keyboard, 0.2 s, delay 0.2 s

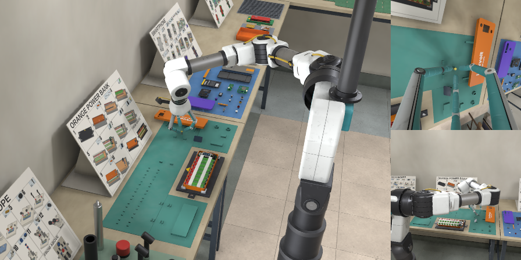R 14 1194 1829, 7 91 41, 66 -36 66, 20, tips 0 -17 200, 15 8 199, -14 8 199. Base. Camera 1227, 3 55 84, 100 -6 0

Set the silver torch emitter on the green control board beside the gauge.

> r1 w2 k8 e16 j3
